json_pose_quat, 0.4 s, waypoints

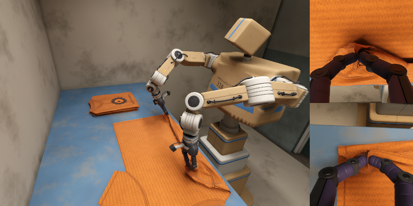R 386 -208 51, -44 0 -90, 0 100 0, 0, tips 0 1 143, 0 17 145. L 476 260 74, -9 0 -100, 1 -100 0, 0, tips 0 2 144, 0 -13 145. Base. Camera 816 703 662, -31 -82 -47, -94 34 4
{"right": {"position": [0.386, -0.208, 0.051], "rotation": [0.229, 0.002, -0.974, 0.001], "gripper": 0.000, "thumb": [0.000, 0.001, 0.143], "index": [0.000, 0.017, 0.145]}, "left": {"position": [0.476, 0.260, 0.074], "rotation": [0.002, -0.999, -0.003, 0.045], "gripper": 0.000, "thumb": [0.000, 0.002, 0.144], "index": [0.000, -0.013, 0.145]}, "base": [0.000, 0.000, 0.000]}

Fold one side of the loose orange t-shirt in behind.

{"right": {"position": [0.392, -0.207, 0.043], "rotation": [0.229, 0.002, -0.973, 0.002], "thumb": [0.000, 0.023, 0.128], "index": [0.000, -0.019, 0.124]}, "left": {"position": [0.488, 0.259, 0.041], "rotation": [0.001, -1.000, -0.004, 0.028], "thumb": [0.000, -0.020, 0.129], "index": [0.000, 0.021, 0.123]}}
